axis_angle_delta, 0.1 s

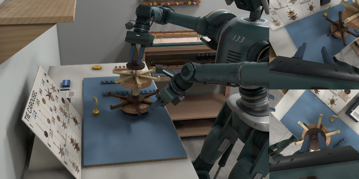R 452 -163 262, 27 32 -91, 77 -64 0, 26. L 446 113 196, 43 -47 -78, -74 -67 -1, 52. Base. Camera 759 1068 756, -22 -87 -44, -97 24 1

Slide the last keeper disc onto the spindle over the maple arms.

right position: 0.0 0.0 -0.5; gripper: 0.0
left position: 0.0 0.0 0.0
base: 0.0 0.0 0.0
